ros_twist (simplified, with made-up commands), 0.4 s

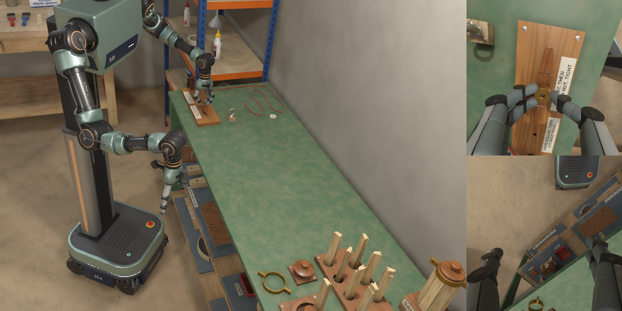R 529 -364 190, 0 0 -100, 0 100 0, 126, tips 0 -75 146, 12 74 147, -12 74 147. L 309 430 73, 0 0 -100, -70 -72 0, 16, tips 0 16 145, 12 -18 147, -12 -16 146. Base. Camera 1008 -1326 1246, -22 75 -62, 93 34 9

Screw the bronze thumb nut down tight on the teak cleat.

right_twist: {linear: {x: 0.000, y: 0.000, z: 0.000}, angular: {x: 0.00, y: 0.00, z: 0.00}}
right_gripper: {position: 0.126}
right_thumb: {thumb_x: 0.000, thumb_y: 0.000, thumb_z: 0.000}
right_index: {index_x: 0.000, index_y: 0.000, index_z: 0.000}
right_middle: {middle_x: 0.000, middle_y: 0.000, middle_z: 0.000}
left_twist: {linear: {x: -0.003, y: 0.005, z: -0.001}, angular: {x: 0.00, y: -0.01, z: -2.11}}
left_gripper: {position: 0.001}
left_thumb: {thumb_x: 0.000, thumb_y: 0.005, thumb_z: 0.003}
left_index: {index_x: 0.000, index_y: 0.000, index_z: 0.000}
left_middle: {middle_x: 0.000, middle_y: 0.000, middle_z: 0.000}
cmd_vel: {linear: {x: 0.000, y: 0.000}, angular: {z: 0.000}}
